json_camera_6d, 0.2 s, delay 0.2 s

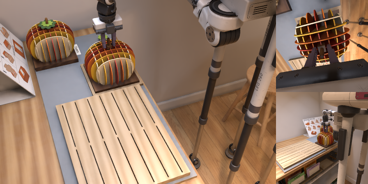R -122 -202 1411, -1 72 69, 93 -24 27, 30. Base. Camera 1016, 1 -72 -69
{"arm": {"position": [-0.122, -0.202, 1.411], "rotation": [-0.362, -0.649, 0.669, 0.932, -0.244, 0.267], "gripper": 0.030}, "base": [0.000, 0.000, 0.000]}

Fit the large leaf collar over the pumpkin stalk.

{"arm": {"position": [-0.122, -0.215, 1.400], "rotation": [-0.366, -0.648, 0.668, 0.931, -0.247, 0.270], "gripper": 0.038}, "base": [0.000, 0.000, 0.000]}
